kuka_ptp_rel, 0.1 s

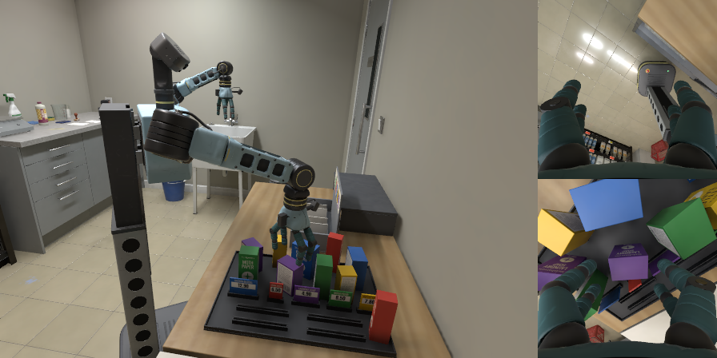R joints 47 117 -65 114 -79 69 -106, 292 -523 979, 0 0 -100, 27 -96 0, 75, tips 19 -46 131, 19 45 131, -19 45 131, -19 -45 131. L joints 144 73 -111 105 -67 115 -56, 380 359 1221, 0 0 -100, 0 -100 0, 112, tips 19 66 131, 19 -66 131, -19 -66 131, -19 66 131. Torso joints 734. Base. Camera -73 -1109 1431, 41 85 -34, 90 -42 4

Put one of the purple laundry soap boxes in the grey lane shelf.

R: PTP_REL {A1 -0.05, A2 0.01, A3 -0.04, A4 -0.04, A5 0.01, A6 -0.09, A7 -0.05}
R: GRIP(75.2)
